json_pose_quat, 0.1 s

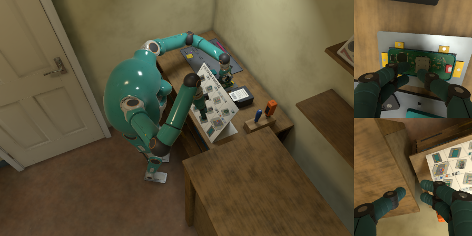R 391 -256 1236, 26 2 -97, -23 97 -4, 22, tips 0 -20 145, 12 19 146, -12 19 147. L 530 316 870, 14 11 -98, -82 -55 -18, 11, tips 0 15 146, 12 -13 147, -12 -13 147. Base. Camera 379 -1019 2275, -9 57 -82, 99 11 -3
{"right": {"position": [0.391, -0.256, 1.236], "rotation": [0.132, -0.119, 0.984, -0.006], "gripper": 0.022, "thumb": [0.000, -0.020, 0.145], "index": [0.012, 0.019, 0.146], "middle": [-0.012, 0.019, 0.147]}, "left": {"position": [0.530, 0.316, 0.870], "rotation": [0.081, -0.880, 0.467, -0.036], "gripper": 0.011, "thumb": [0.000, 0.015, 0.146], "index": [0.012, -0.013, 0.147], "middle": [-0.012, -0.013, 0.147]}, "base": [0.000, 0.000, 0.000]}

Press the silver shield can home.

{"right": {"thumb": [0.000, -0.020, 0.146]}, "left": {"position": [0.535, 0.314, 0.863], "rotation": [0.095, -0.879, 0.466, -0.043], "gripper": 0.010, "thumb": [0.000, 0.014, 0.146]}}
